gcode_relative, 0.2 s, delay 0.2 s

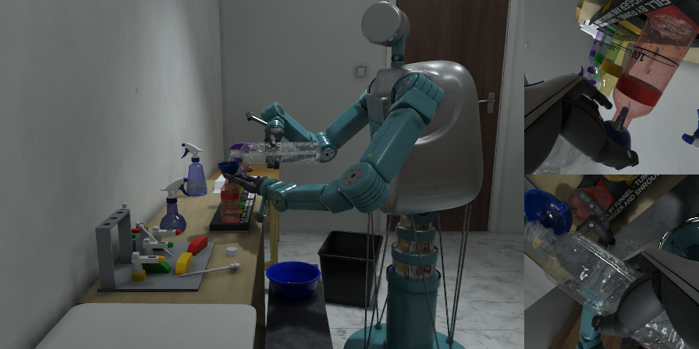R 463 66 988, -11 99 0, 0 0 -100, 43, tips 14 16 123, 20 78 125, 3 70 128. L 593 74 921, 93 -17 34, 12 98 17, 50, tips 15 -2 125, 15 -91 125, 6 -43 74. Base. Camera 401 1464 1225, 7 -98 -21, -100 -7 -2

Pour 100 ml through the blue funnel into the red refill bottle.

T1 G91 G1 X0.5 Y0.0 Z0.5 A0.0 B0.0 C0.0 S28.4
T2 G91 G1 X0.0 Y0.0 Z0.0 A0.0 B0.0 C0.0 S50.7
